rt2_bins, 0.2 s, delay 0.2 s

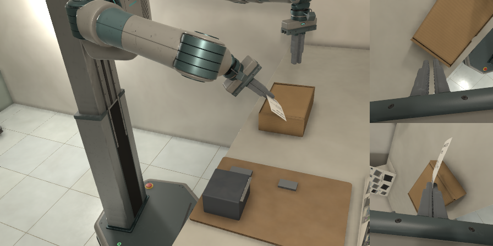R 583 -32 177, 62 36 -70, -63 -31 -71, 0. L 661 249 184, 0 -8 -100, -80 -60 5, 10. Base. Camera 678 -1174 843, -29 78 -55, 96 28 -10

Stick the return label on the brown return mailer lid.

0 130 153 125 143 114 165 255 128 128 128 128 128 128 234 128 128 128
